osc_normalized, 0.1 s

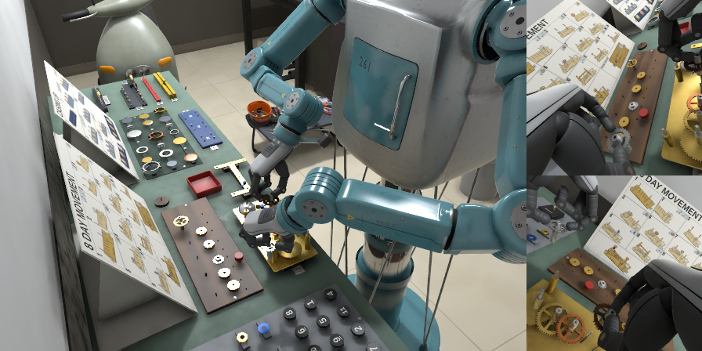R 374 -24 111, 6 16 -99, 100 0 6, 0, tips 18 35 106, 19 54 108, 6 45 63. L 448 118 120, -11 -12 -99, -73 68 0, 14, tips 17 -27 107, 18 -65 108, 6 -45 63. Base. Camera 692 640 717, -34 -73 -59, -89 45 -4

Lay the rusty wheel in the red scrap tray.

[0.000, 0.000, 0.000, 0.000, 0.000, 0.000, 1.00, 0.000, 0.000, 0.000, 0.000, 0.000, 0.000, 0.000, 0.000, 0.000, 0.000, 0.000, 0.000, 0.000, 0.000, 0.000, 1.00, 0.000, 0.000, 0.000, 0.000, 0.000, 0.000, 0.000, 0.000, 0.000, 0.000, 0.000, 0.000]
